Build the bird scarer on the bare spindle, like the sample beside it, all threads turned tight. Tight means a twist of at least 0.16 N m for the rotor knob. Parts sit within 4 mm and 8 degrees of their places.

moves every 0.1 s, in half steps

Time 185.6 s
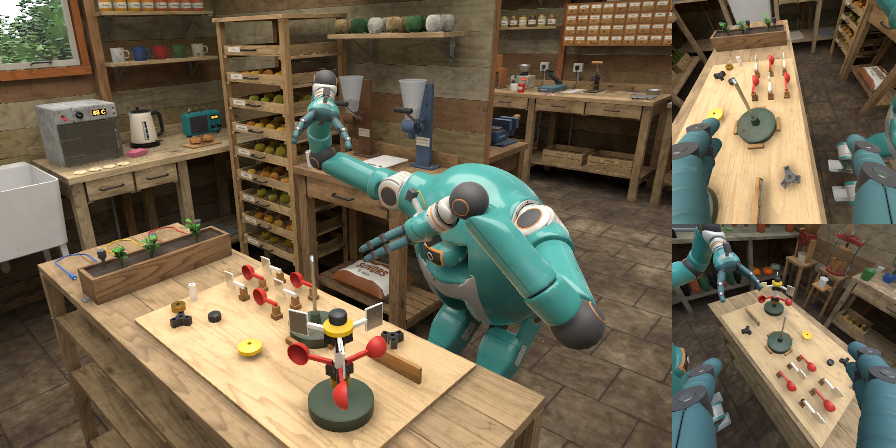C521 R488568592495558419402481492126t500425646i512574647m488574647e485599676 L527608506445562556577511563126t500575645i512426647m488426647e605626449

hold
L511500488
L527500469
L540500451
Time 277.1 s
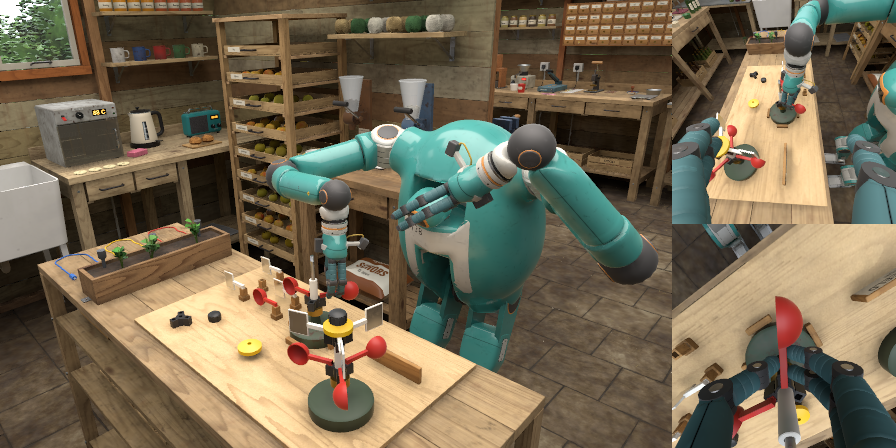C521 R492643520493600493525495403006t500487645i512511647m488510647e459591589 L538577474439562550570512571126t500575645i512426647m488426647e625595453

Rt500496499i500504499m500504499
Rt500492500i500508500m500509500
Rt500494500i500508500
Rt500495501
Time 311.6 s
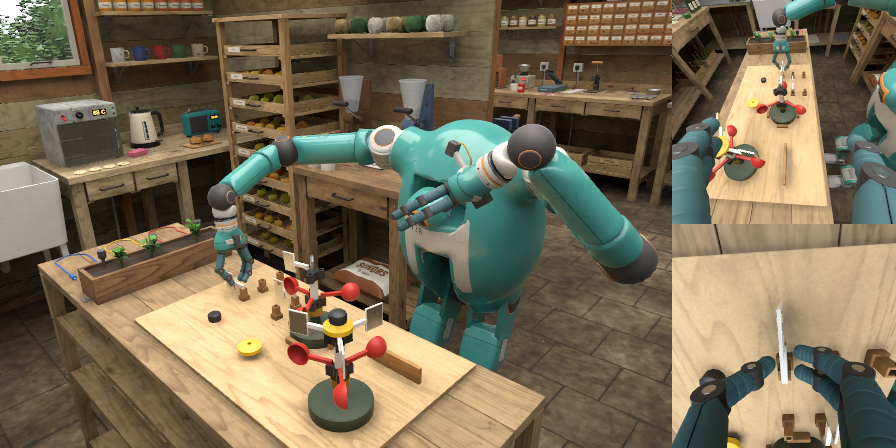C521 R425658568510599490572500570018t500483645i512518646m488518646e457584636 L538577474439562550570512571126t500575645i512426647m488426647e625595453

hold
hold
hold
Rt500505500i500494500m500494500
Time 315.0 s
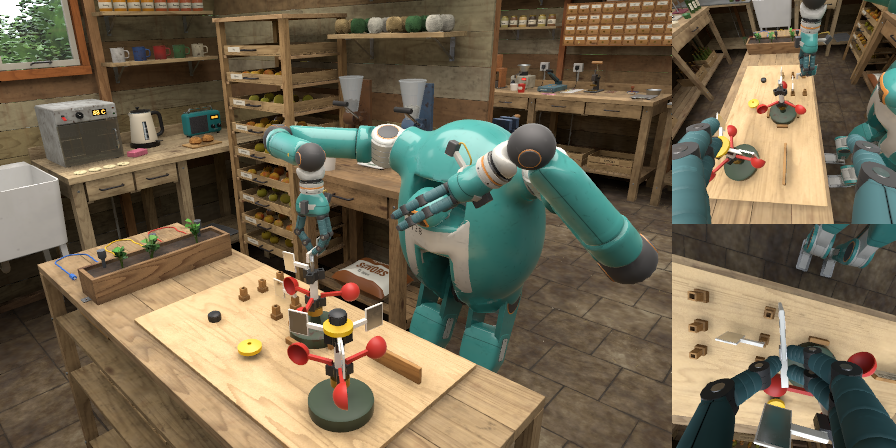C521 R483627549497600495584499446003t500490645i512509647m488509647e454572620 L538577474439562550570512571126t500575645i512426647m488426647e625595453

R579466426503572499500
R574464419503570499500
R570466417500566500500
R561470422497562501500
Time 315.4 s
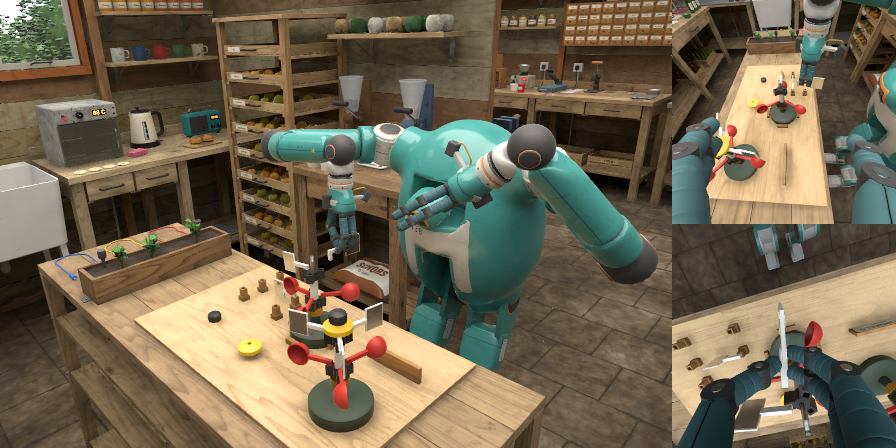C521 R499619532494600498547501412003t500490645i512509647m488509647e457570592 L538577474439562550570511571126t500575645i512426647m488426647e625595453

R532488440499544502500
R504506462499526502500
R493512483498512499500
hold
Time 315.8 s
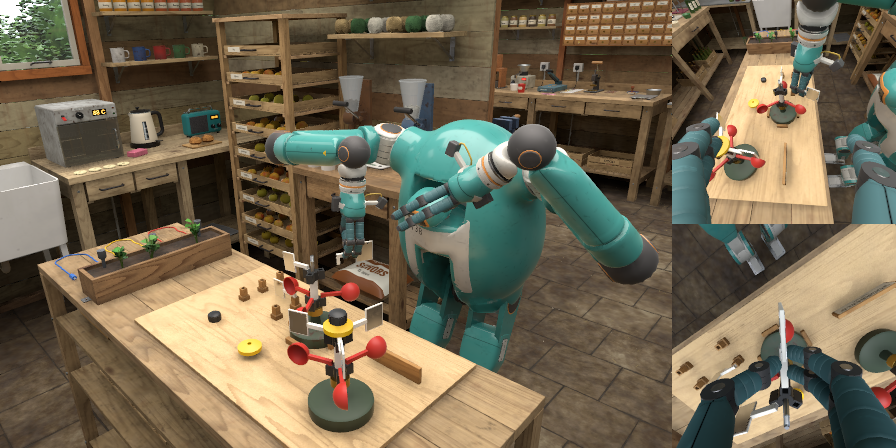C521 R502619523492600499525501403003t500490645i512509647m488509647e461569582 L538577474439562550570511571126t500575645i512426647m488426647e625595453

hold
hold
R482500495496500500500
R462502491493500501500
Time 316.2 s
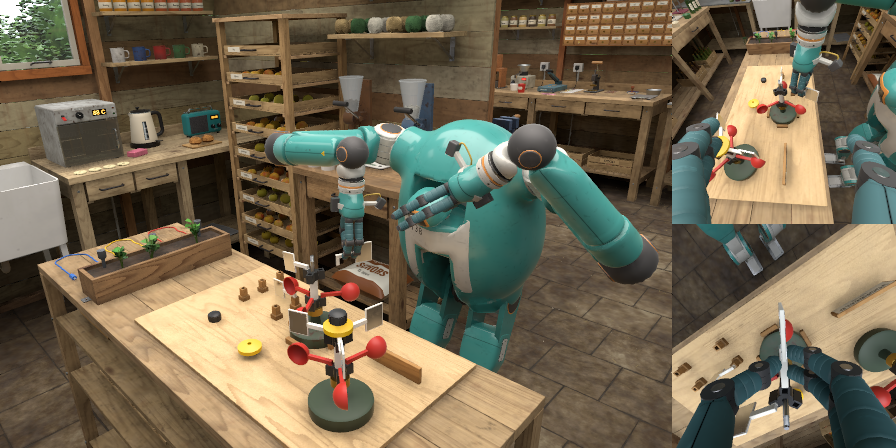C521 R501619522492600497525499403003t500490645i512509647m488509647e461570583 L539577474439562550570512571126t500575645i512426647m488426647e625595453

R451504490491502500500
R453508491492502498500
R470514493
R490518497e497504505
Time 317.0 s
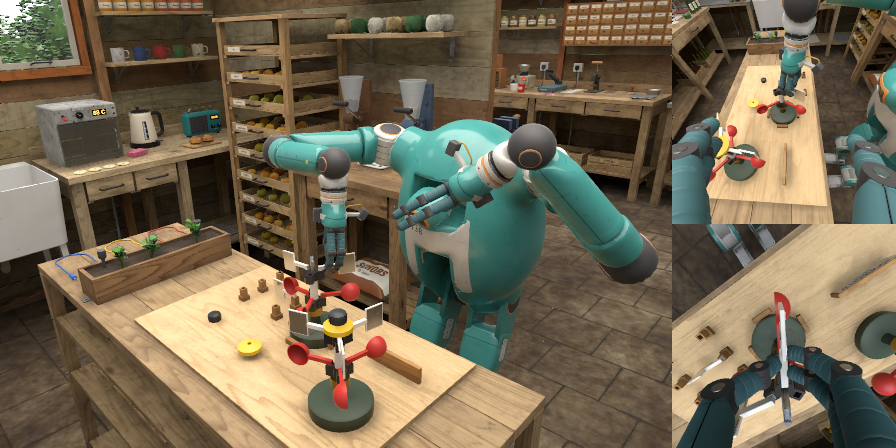C521 R492625520493599492525494403003t500490645i512509647m488509647e458573589 L539577474439562550570512571126t500575645i512426647m488426647e625595453

hold
hold
Rt500507497i500493497m500493497
Rt500501500i500499500m500499500
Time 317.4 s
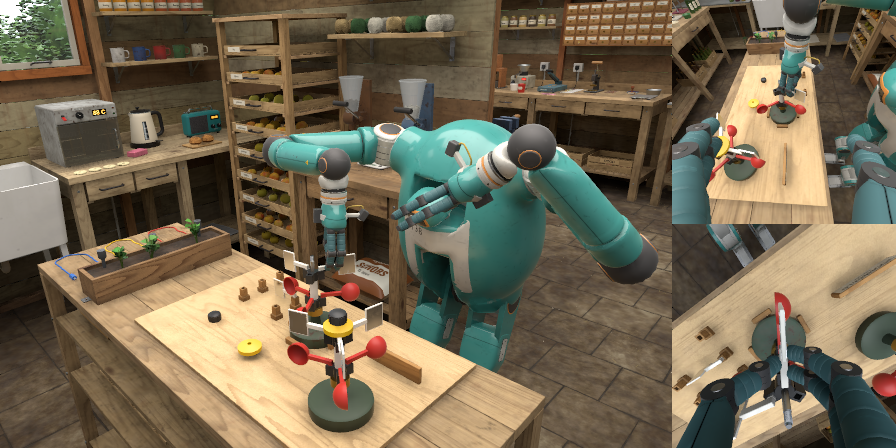C521 R492625520493599492525494403003t500489645i512509647m488509647e458573589 L538577474439562550570512571126t500575645i512426647m488426647e625595453

Rt500498500i500502500m500502500
Rt500498500i500503500m500503500
Rt500497500i500504500m500504500
Rt500492500i500508500m500508500
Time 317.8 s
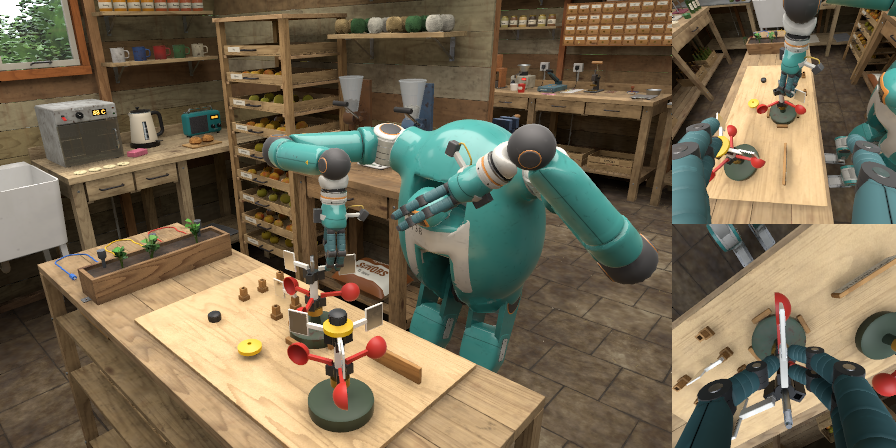C521 R492625520493599492525494403008t500487645i512512647m488512647e458573589 L538577474439562550570512571126t500575645i512426647m488426647e625595453

Ri500508500m500508500
hold
hold
hold
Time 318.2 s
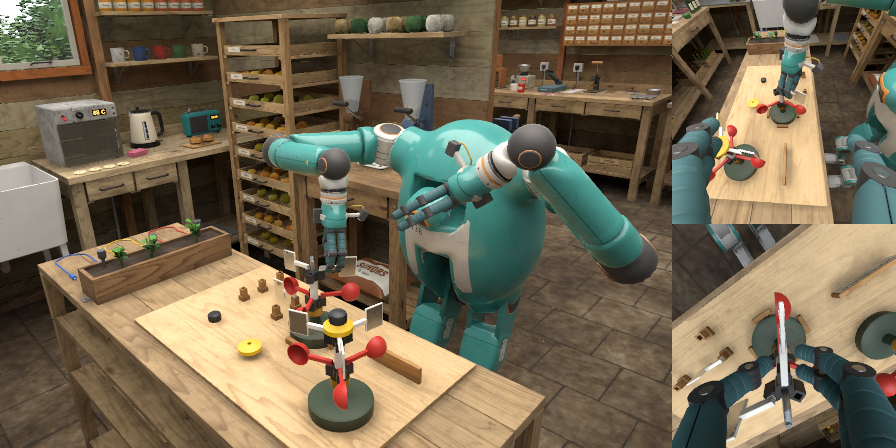C521 R492625520493599492525494403023t500479645i512520647m488520647e458573589 L538577474439562550570512571126t500575645i512426647m488426647e625595453

R500488500
R500468500
R497446505500492500500
R491426513502476501500
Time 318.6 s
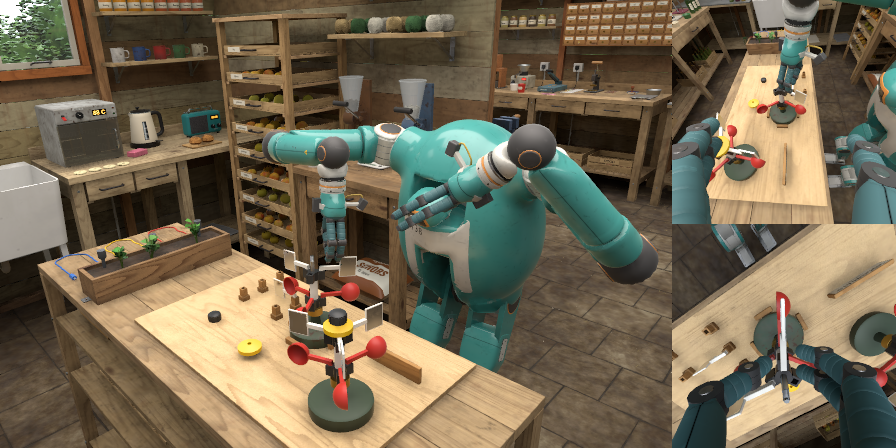C521 R491617521493599492529494404024t500479645i512520647m488520647e458570589 L538577474439562550570512571126t500575645i512426647m488426647e625595453

R477432526502454501500
R463456540502430501500
R454482548504416502500
R452494549501412503500
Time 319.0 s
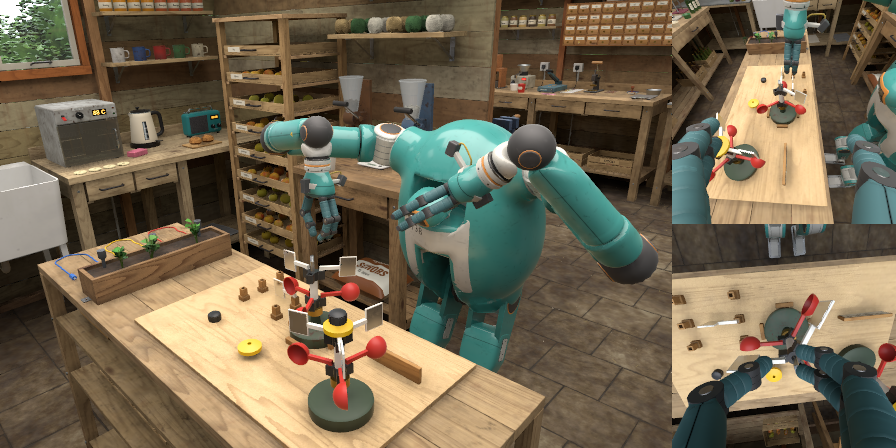C521 R484609530497600491572496431024t500479645i512520647m488520647e456566599 L538577474439562550570511571126t500575645i512426647m488426647e625595453

R453500547499410502500
R452506549498408504500e492506571
R452518549497408505500
R452534549497410505500
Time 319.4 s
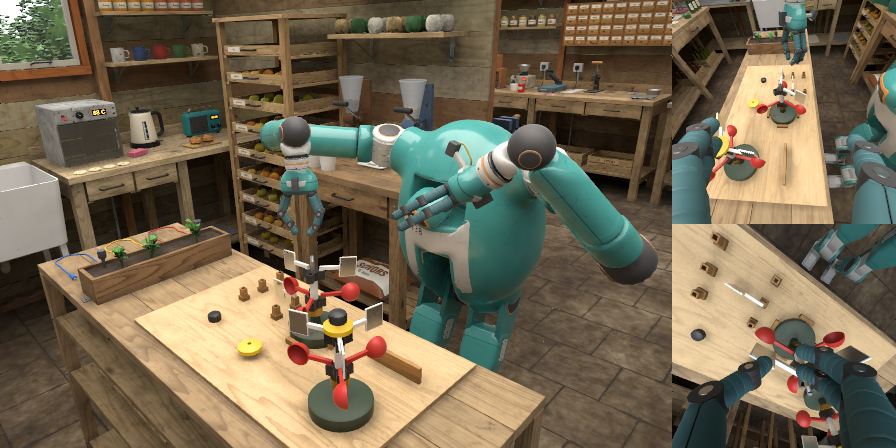C521 R474611540503599490600496491024t500479645i512520647m488520647e454568614 L538577474439562550570512571126t500575645i512426647m488426647e625595453

R453556547495412504500
R456576545495418504500
R462592539495428504500
R467600532495438504500
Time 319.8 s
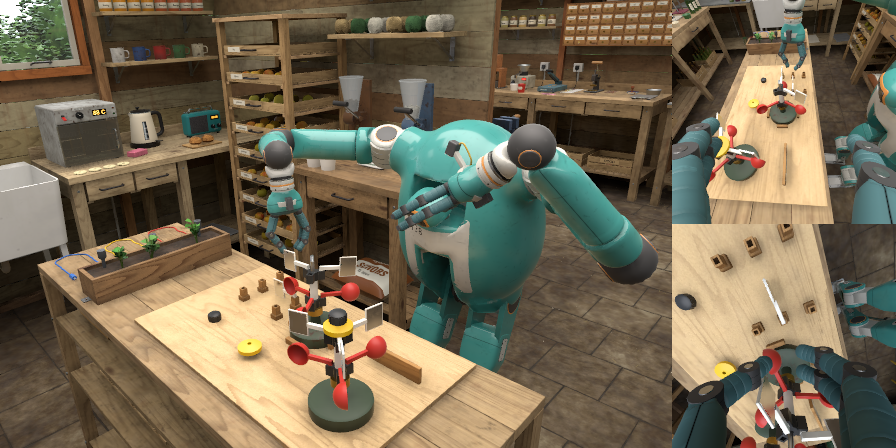C521 R465628549508599490588498547024t500479645i512520647m488520647e455576628 L538577474439562550570512571126t500575645i512426647m488426647e625595453

R473602526495450502500e506530535
R476604524495458502500
R484590517496470503500
R494568508499484502500
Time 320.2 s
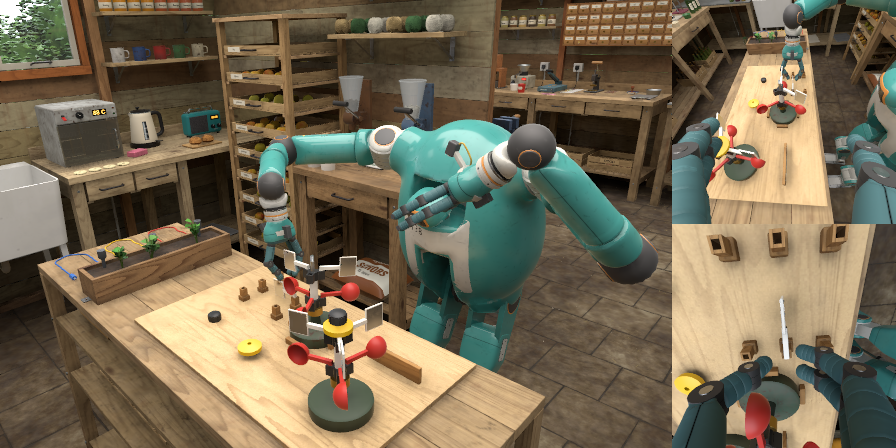C521 R461649554510599490573499569024t500479645i512520647m488520647e456583634 L538577474439562550570512571126t500575645i512426647m488426647e625595453

R496540503499494502500
hold
R500502500
hold
hold
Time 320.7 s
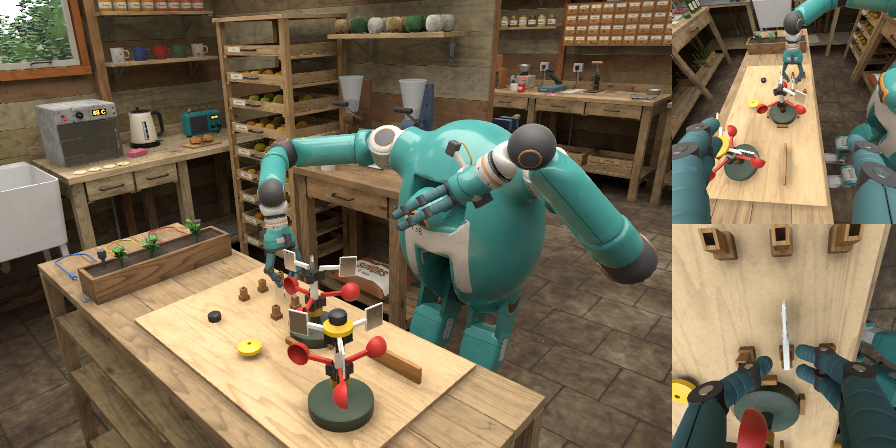C521 R461652554510599489572500570024t500479645i512520647m488520647e456585634 L538577474439562550570512571126t500575645i512426647m488426647e625595453

R502514501t500502499i500497499m500498499
R504530502t500506498i500495498m500495498
R506536501t500502500i500498500m500498500
R506532501t500504499i500497499m500497499
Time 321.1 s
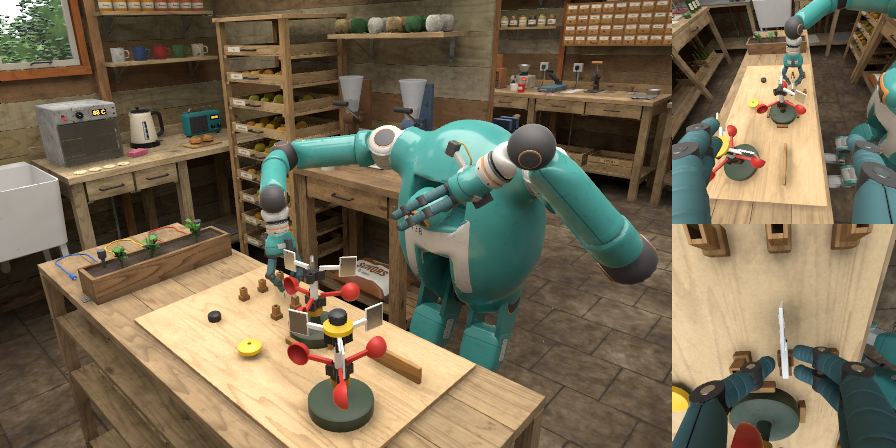C521 R462657554510599489572500570017t500483644i512517646m488517646e457588634 L538577474439562550570512571126t500575645i512426647m488426647e625595453

R502520501t500506498i500495499m500495499
Rt500498501i500501501m500501501
hold
hold
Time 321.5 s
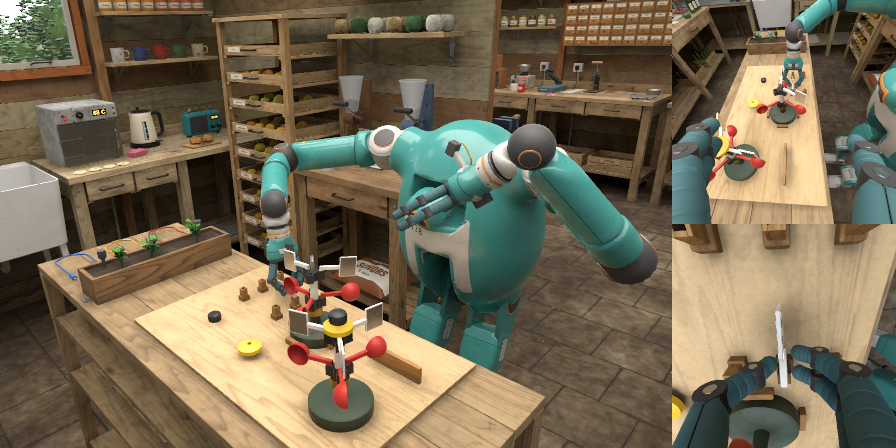C521 R462659554510599489572500570016t500483645i512516646m488516646e457589634 L538577474439562550570512571126t500575645i512426647m488426647e625595453

Rt500503500i500496500m500497500
Rt500505500m500495500
Ri500494500
Rt500504500i500495500m500495500
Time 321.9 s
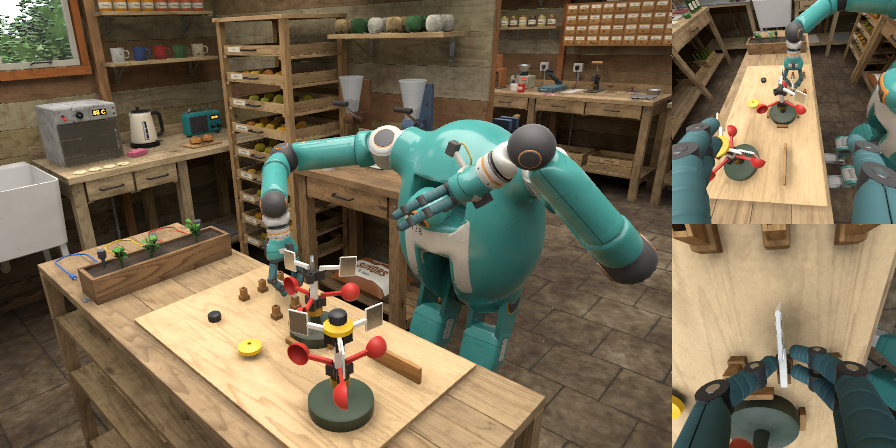C521 R462659554510599489572500570010t500486645i512513647m488513647e457589634 L538577474439562550570512571126t500575645i512426647m488426647e625595453

Rt500504500i500495500m500495500
Rt500504500i500495500m500495500
Rt500499500i500499500m500495500
Rt500503499i500497499m500497499
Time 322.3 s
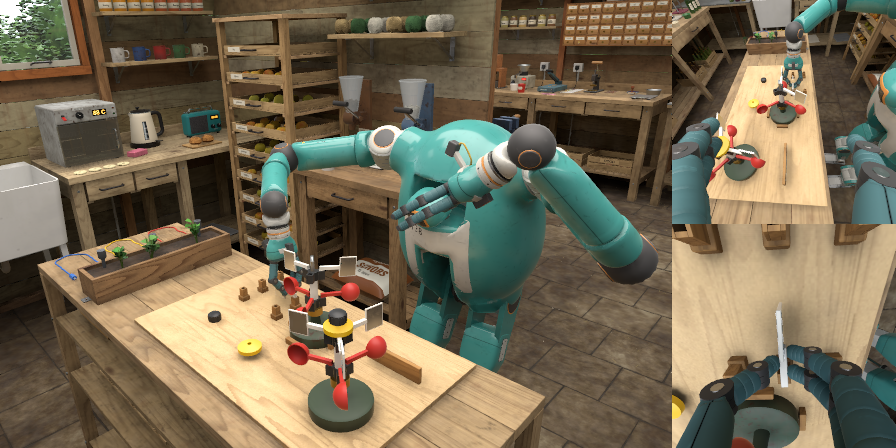C521 R462659554510599489572500570006t500487646i512510647m488510647e457589634 L538577474439562550570512571126t500575645i512426647m488426647e625595453

Rt500509496i500493497m500494497
Rt500515493i500489495m500491495
Rt500516493i500489495m500490495
Ri500488495m500489495
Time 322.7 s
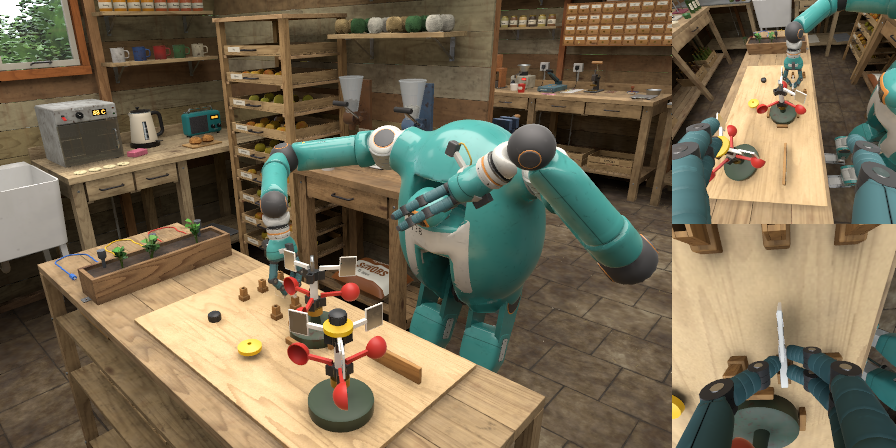C521 R462659554510599489572500570003t500489645i512509647m488509646e457589634 L538577474439562550570512571126t500575645i512426647m488426647e625595453

hold
hold
R500486500
R500470500
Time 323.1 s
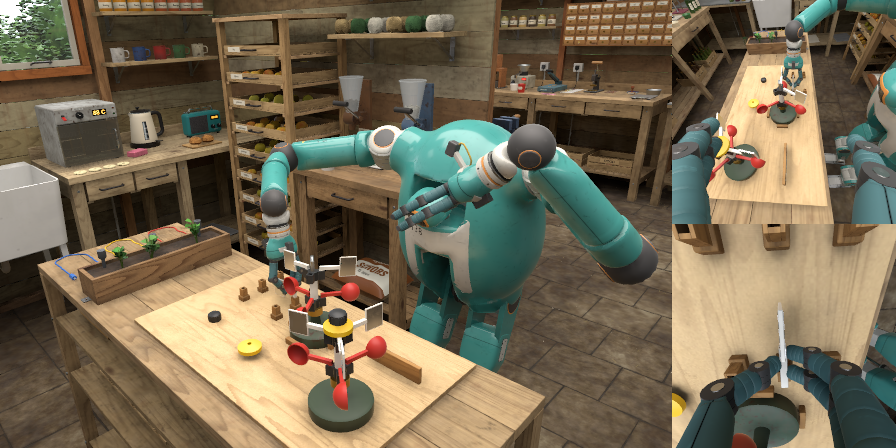C521 R462657554510599489572500570003t500489645i512509647m488509646e457588634 L538577474439562550570512571126t500575645i512426647m488426647e625595453

R502454501
R505444498503506499500
R514428487505528496500
R524412476507550495500
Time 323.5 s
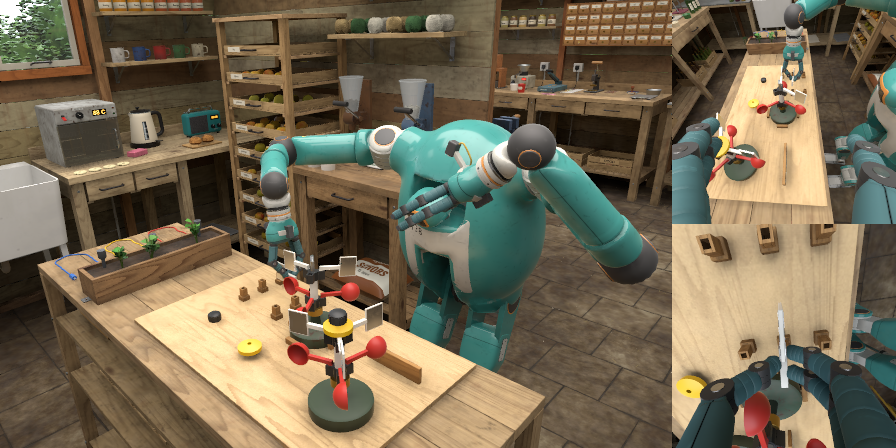C521 R464644553510599490581498559003t500489645i512509647m488509646e456583633 L538577474439562550570512571126t500575645i512426647m488426647e625595453

R531402471510568494500
R536400467511576492500e492460455
R538402466512580490500
R538406466511582492500
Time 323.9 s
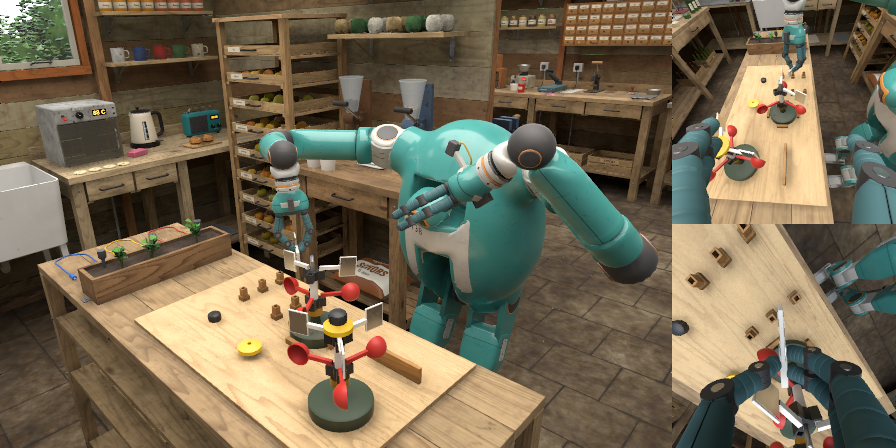C521 R471623546508599493599492507003t500489645i512509647m488509646e455575624 L538577474439562550570512571126t500575645i512426647m488426647e625595453

R535416464511586492500
R532424460513590493500
R527438458513590493500
R521454459512588495500
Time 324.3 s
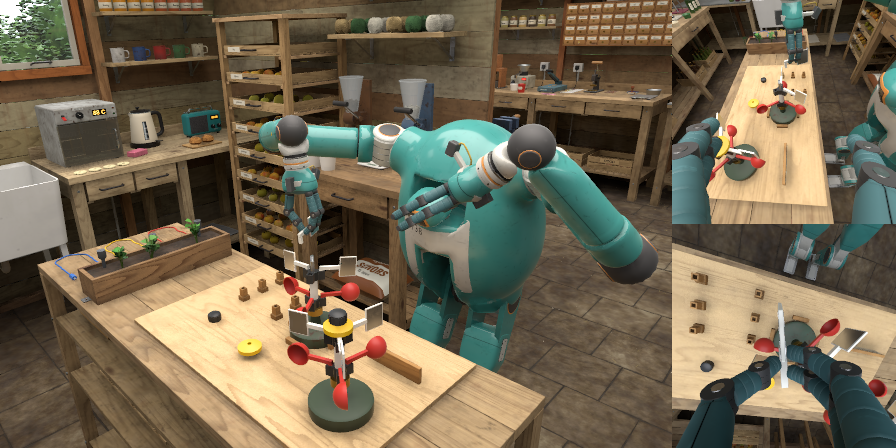C521 R477608537508600496583491445003t500489645i512509647m488509646e455569611 L538577474439562550570511571126t500575645i512426647m488426647e625595453

R520466458511590497500e507470447
R518476457511590497500e511472449
R513488457510588498500e512480452
R512494456510588498500e513484453
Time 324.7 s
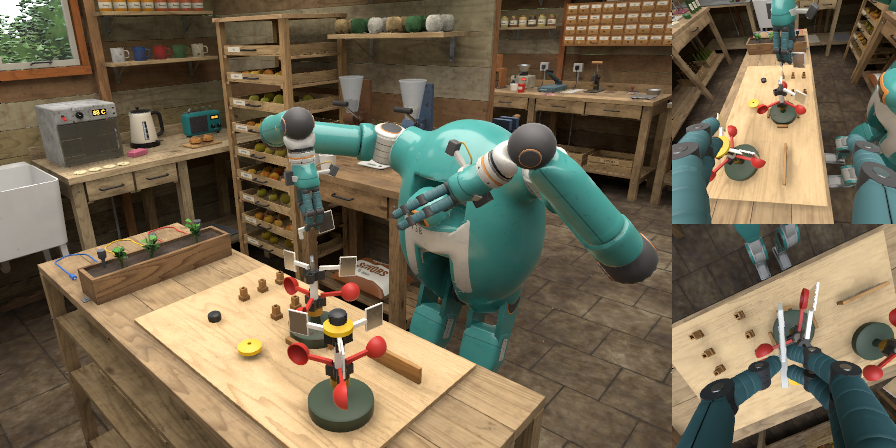C521 R480603528506600499532497405003t500489645i512509647m488509646e457563599 L539577474439562550570512571126t500575645i512426647m488426647e625595453

R509502457510590498500
R507502456509590500500
R504506454508590502500
R502510454508590502500
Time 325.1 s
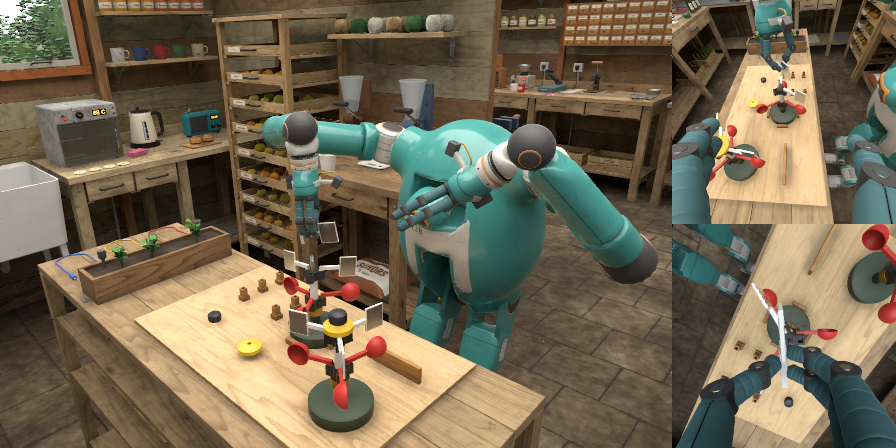C521 R482604518505600502466503406003t500489645i512509647m488509646e460561589 L538577474439562550570511571126t500575645i512426647m488426647e625595453

R497512453508590502500
R496516453508590502500e518492457
R491520452507590504500
R488524451507588504500
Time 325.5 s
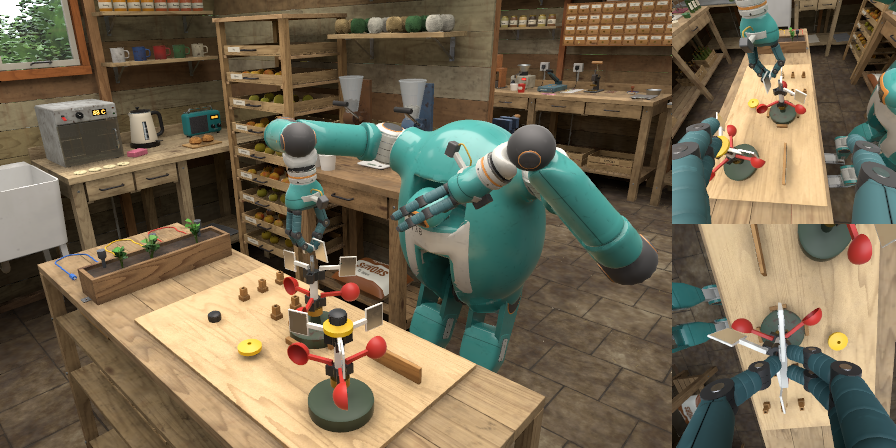C521 R480608508504600505415506447003t500489645i512509647m488509646e464560579 L538577474439562550570511571126t500575645i512426647m488426647e625595453

R483524450506588505500
R480528451506588505500
R482530452506586505500
R485530460504576505500
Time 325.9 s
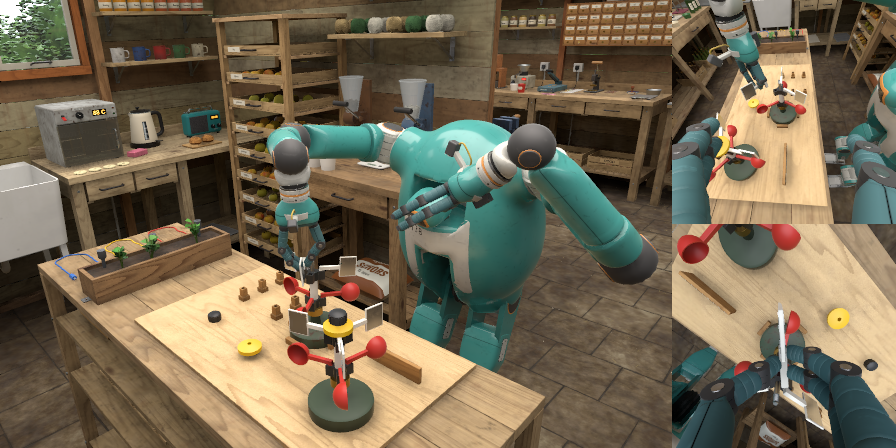C521 R476614498503600508400503508003t500489645i512509647m488509646e470562569 L538577474439562550570512571126t500575645i512426647m488426647e625595453

R491530482503552504500e511506483
R496530503501530503500
R501518507501512503500
hold
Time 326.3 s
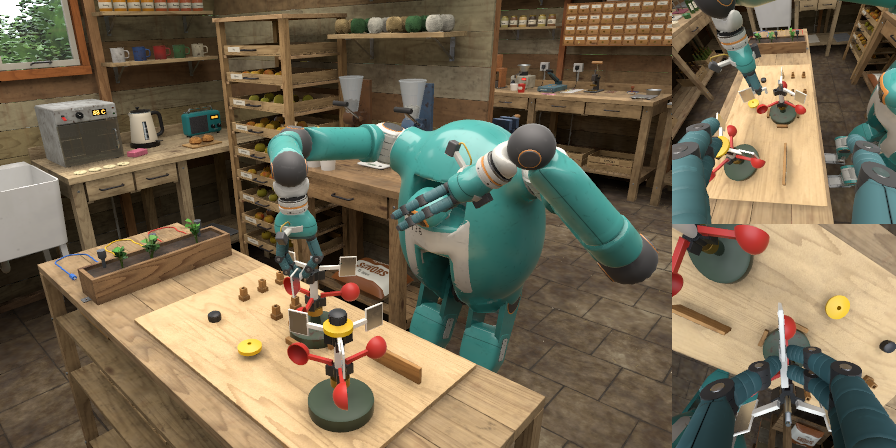C521 R476619498503600508404500528003t500489645i512509647m488509646e471564567 L538577474439562550570512571126t500575645i512426647m488426647e625595453

R502500501
hold
hold
R504500518501500503500
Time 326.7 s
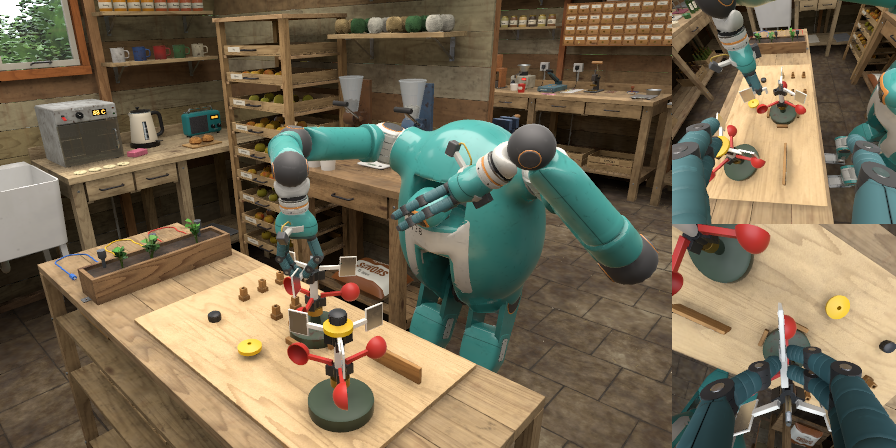C521 R476619498502600508404500527003t500489645i512509647m488509646e471564567 L538577474439562550570512571126t500575645i512426647m488426647e625595453

R507502533502502505500
R508506540501502507500
R510510537501502507500
R506514523
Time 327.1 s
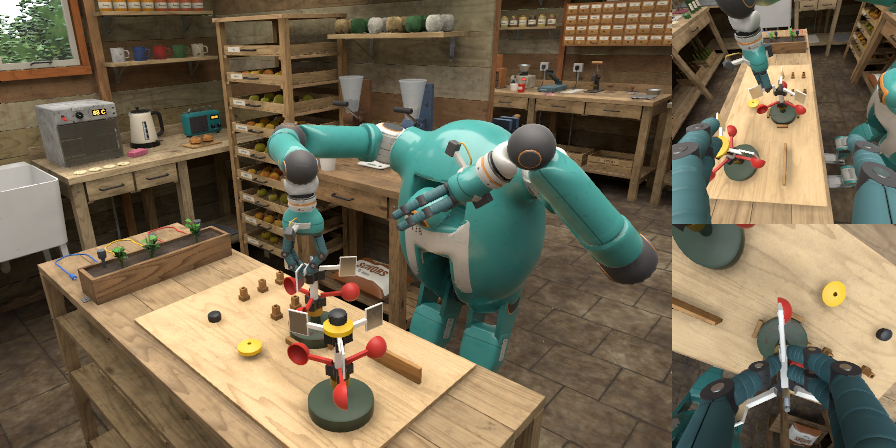C521 R478620506497600509404495529003t500489645i512509647m488509646e467563573 L538577474439562550570512571126t500575645i512426647m488426647e625595453

R503518508502500501500
R499522502
R500522500
R500516500
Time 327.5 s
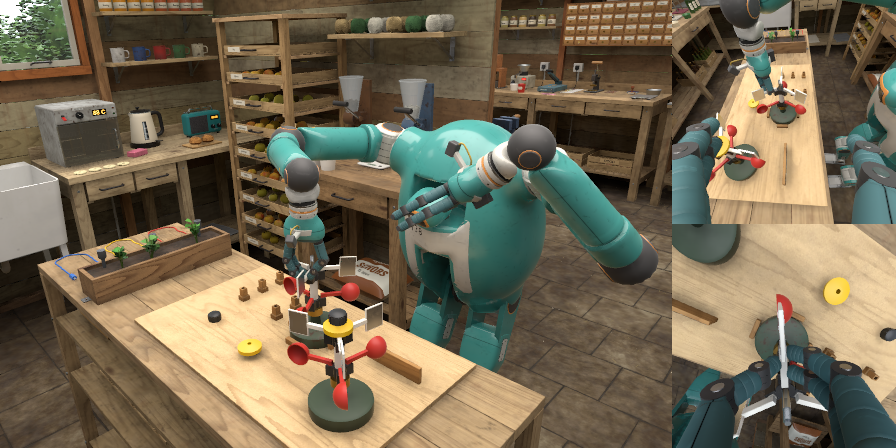C521 R478625506497600509404495528003t500489645i512509647m488509646e466565574 L538577474439562550570511571126t500575645i512426647m488426647e625595453

hold
hold
hold
Rt500507497i500493497m500494498
